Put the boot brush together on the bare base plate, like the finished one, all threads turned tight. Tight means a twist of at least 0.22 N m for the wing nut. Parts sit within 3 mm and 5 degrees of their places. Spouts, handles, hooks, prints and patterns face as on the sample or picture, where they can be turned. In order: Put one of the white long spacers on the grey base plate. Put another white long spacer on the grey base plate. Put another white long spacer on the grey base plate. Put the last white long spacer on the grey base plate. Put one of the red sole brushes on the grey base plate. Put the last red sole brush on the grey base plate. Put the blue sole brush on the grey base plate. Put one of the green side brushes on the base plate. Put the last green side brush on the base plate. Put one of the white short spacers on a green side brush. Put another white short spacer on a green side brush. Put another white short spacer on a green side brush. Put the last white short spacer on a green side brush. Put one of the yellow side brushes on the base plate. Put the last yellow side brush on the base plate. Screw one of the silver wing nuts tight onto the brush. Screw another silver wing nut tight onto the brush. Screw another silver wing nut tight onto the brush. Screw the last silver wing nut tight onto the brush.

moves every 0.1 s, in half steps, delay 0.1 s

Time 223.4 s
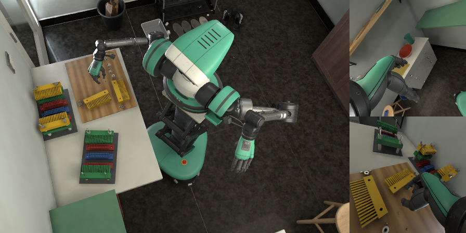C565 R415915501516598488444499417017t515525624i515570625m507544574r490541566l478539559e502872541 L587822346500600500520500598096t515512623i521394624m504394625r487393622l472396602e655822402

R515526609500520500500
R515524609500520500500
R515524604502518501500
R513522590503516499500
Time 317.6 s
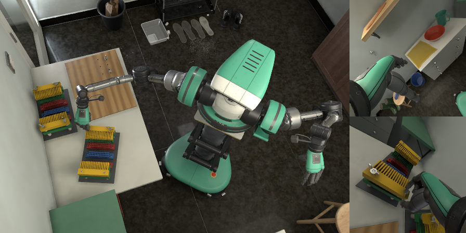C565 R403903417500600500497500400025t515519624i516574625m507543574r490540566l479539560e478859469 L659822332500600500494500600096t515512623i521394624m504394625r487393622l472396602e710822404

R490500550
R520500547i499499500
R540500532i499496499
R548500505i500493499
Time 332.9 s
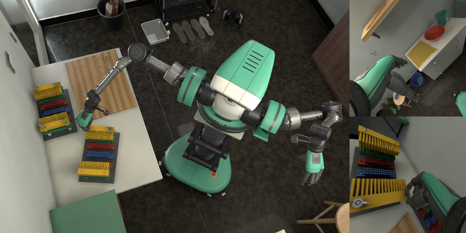C565 R406906413501600500438500422002t504534622i518559624m506544567r490541559l479541554e477818478 L659822332500600500494500600096t515512623i521394624m504394625r487393622l472396602e710822404

R494500508502544501500t514503501i498500500m500501499l500500499
R494502508501542503500t514502501i498501500m500500501r500500501l500500501
Rt513501501m500499503r500499502l501499502
Rt514500502m500499503r500499503l501499502
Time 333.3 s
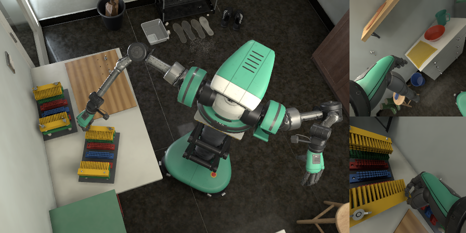C565 R406906413500600500423500437002t500535622i518559624m506544566r490542559l478541553e477812476 L659823332500600500494500600096t515512623i521394624m504394625r487393622l472396602e710822404

Rt515498503i497503501m500500503r500499503l501499502
Rt515497503m500500503l500500502
R492500512500496500500t514497502i499504501r500500502
R492502512500480500500t514495502i499506501m500500503r500500502l500500502
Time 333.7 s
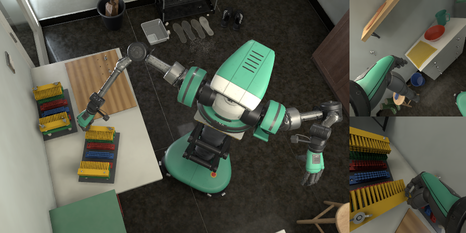C565 R406906413500600500423500437002t500534622i518559625m506544570r490541562l479540556e477813476 L659822332500600500494500600096t515512623i521394624m504394625r487393622l472396602e710822404

R493502510500464500500t513492502i498509501m500500503r500500502e502538519
R494502508500456500500t512491502i497510501m500500503r500500502l500500502e501544516
R495502506500446500500t512490502i497511501r500500502e496546505
R494502504502434501500t511493502i497511501
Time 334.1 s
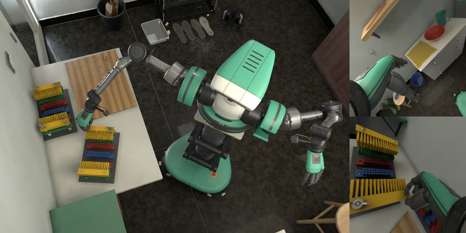C565 R406906414501600500443500418011t509527623i518563624m506543574r490541564l478540558e477821479 L659822332500600500494500600096t515512623i521394624m504394625r487393622l472396602e710822404

R493492501499438502500t508496501i496510501l501500501
R495474497500464500500t501500501i496508501
R500458504500490500500t498502500i499501500l501499501
R504446520500504500500t497502500i501497500
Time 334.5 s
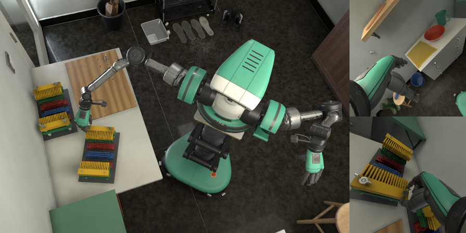C565 R405903414500600500473500404021t518522625i514574626m507543574r490541566l479540559e476824478 L658822332500600500494500600096t515512623i521394624m504394625r487393622l472396602e710822404

R509456542498512499500i501496500
R511480567500518500500
R512508587500522500500i500498500
R514522602500526500500
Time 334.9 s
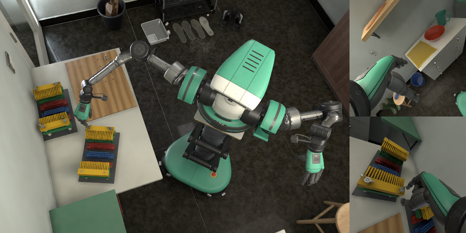C565 R407896425500600500464500407018t516524625i515570626m507543574r490541566l479539560e482818486 L659822332500600500494500600096t515512623i521394624m504394625r487393622l472396602e710822404

R515528609500528500500
R516528611500528500500e545494545
R518528612500528500500e547506546
R518528612500528500500e549514545
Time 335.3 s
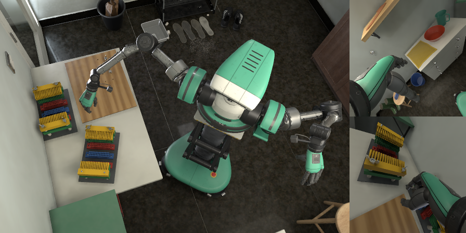C565 R410902447500600500447500415018t516524625i515570626m507543574r490541566l479539560e491816495 L659822332500600500494500600096t515512623i521394624m504394625r487393622l472396602e710822404

R516528611501528498500e547516540
R516528611501528498500e543522536
R516528611500528500500e544526534
R516530611500528500500
